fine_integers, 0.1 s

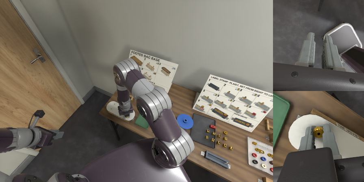R 403 -115 63, 0 -1 -100, 14 99 -1, 19. L 331 245 294, 30 -26 -92, -67 -74 -1, 18. Base. Head -23 53. Camera 11 -28 885, 56 -24 -80, -39 -92 0
40282,-11495,6283,-2249,-31306,95,1931,33127,24548,29379,27440,-10677,5790,1803,0,0,0,-3983,9209

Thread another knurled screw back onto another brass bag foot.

40338,-11433,6143,-1211,-31370,34,1347,33133,24540,29379,27450,-10683,5783,1803,-4,16,2,-3979,9209
